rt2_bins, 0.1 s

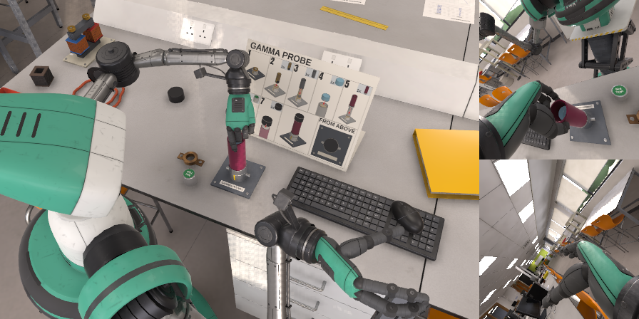R 390 -454 438, 83 -54 17, -56 -82 10, 96, tips 15 -12 123, 21 106 124, 4 106 125, -13 107 122, -28 104 102. L 444 108 172, 1 -1 -100, 58 81 -1, 29, tips 14 -17 124, 16 -76 126, 6 -45 62, -10 -43 56, -22 -42 51. Base. Camera 52 -539 1019, 33 53 -78, 82 -56 -4

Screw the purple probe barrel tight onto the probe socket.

0 128 128 128 128 128 128 0 128 128 128 128 128 128 128 128 128 128 128 128 128 128 128 128 128 128 129 128 132 178 128 131 128 128 124 128 128 128 128 128 128 128 128 128 128 128 128 128
